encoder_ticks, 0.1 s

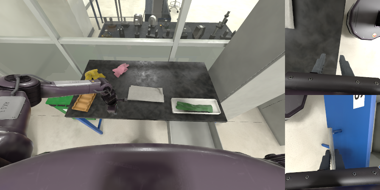R joints -19 30 -101 24 66 -6 11, 61 -398 701, 67 1 -74, 74 -3 67, 10. L joints 72 36 -113 85 -55 -11 46, 446 194 892, 0 0 -100, -100 3 0, 36. Torso joints 926. Base. Head 0 58. Camera 123 -1 1622, 53 0 -85, 0 -100 0
1833,2387,899,2322,2794,1980,2172,10,2867,2457,758,3011,1423,1918,2576,36,926,0,0,2048,2048,2707

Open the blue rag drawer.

1821,2367,908,2287,2798,1990,2186,0,2867,2458,758,3011,1424,1917,2576,36,926,0,0,2048,2048,2707
